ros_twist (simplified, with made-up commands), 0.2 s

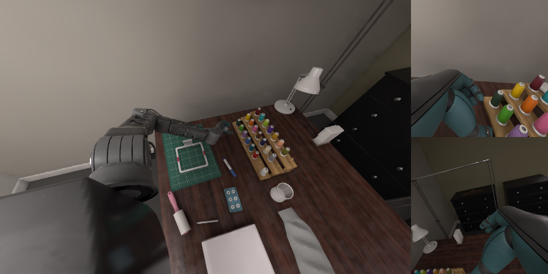R 510 -66 693, 16 71 -69, 98 -22 -1, 96, tips 15 -12 123, 21 106 124, 4 106 125, -13 107 122. L 490 584 115, 77 -1 -63, 0 -100 1, 47, tips 15 -16 124, 24 -78 125, 6 -78 125, -10 -40 66. Base. Camera 179 69 847, 15 55 -82, 97 -26 0

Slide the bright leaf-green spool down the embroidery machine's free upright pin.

right_twist: {linear: {x: 0.000, y: 0.000, z: 0.000}, angular: {x: 0.00, y: 0.00, z: 0.00}}
right_gripper: {position: 0.096}
right_thumb: {thumb_x: 0.000, thumb_y: 0.000, thumb_z: 0.000}
right_index: {index_x: 0.000, index_y: 0.000, index_z: 0.000}
right_middle: {middle_x: 0.000, middle_y: 0.000, middle_z: 0.000}
right_ring: {ring_x: 0.000, ring_y: 0.000, ring_z: 0.000}
left_twist: {linear: {x: 0.121, y: 0.109, z: -0.004}, angular: {x: 0.02, y: -0.04, z: 0.08}}
left_gripper: {position: 0.047}
left_thumb: {thumb_x: 0.000, thumb_y: 0.000, thumb_z: 0.000}
left_index: {index_x: 0.000, index_y: 0.000, index_z: 0.000}
left_middle: {middle_x: 0.000, middle_y: 0.000, middle_z: 0.000}
left_ring: {ring_x: 0.000, ring_y: 0.000, ring_z: 0.000}
cmd_vel: {linear: {x: 0.000, y: 0.000}, angular: {z: 0.00}}
